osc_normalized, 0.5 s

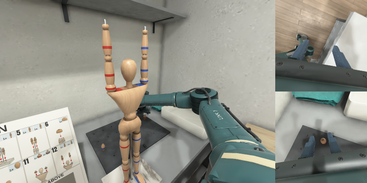R 584 -528 70, 35 -61 -71, -86 -51 1, 34. L 182 511 101, 1 0 -100, 99 10 1, 66. Base. Head -40 20. Camera 100 -60 463, 72 -60 -34, -64 -77 0

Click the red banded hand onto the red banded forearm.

[0.008, -0.032, -0.244, 0.000, 0.000, 0.000, 0.38, 0.000, 0.000, 0.000, 0.000, 0.000, 0.000, -0.19, 0.000, 0.000, 0.000, 0.000, 0.000]
